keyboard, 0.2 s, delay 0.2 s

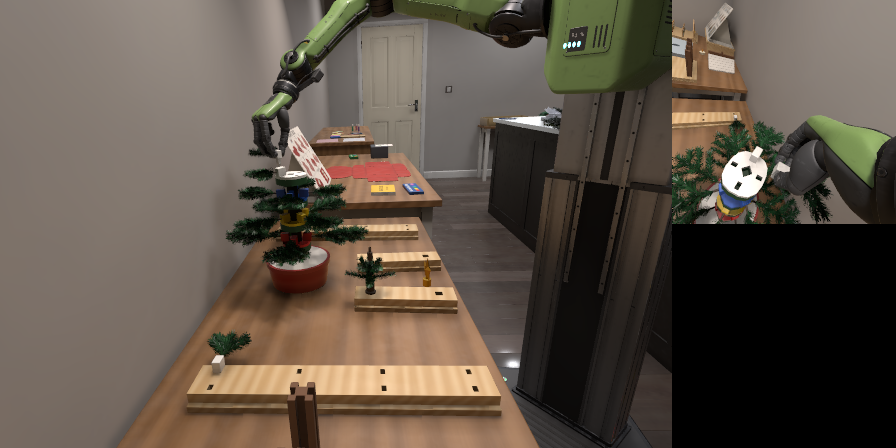R -147 116 895, 8 99 -12, -75 -2 -66, 9, tips 14 36 124, 23 59 125, 6 59 125, -10 43 55. Base. Camera 1170, -2 32 95, 100 5 0

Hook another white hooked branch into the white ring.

> d4 f6 s3 x9
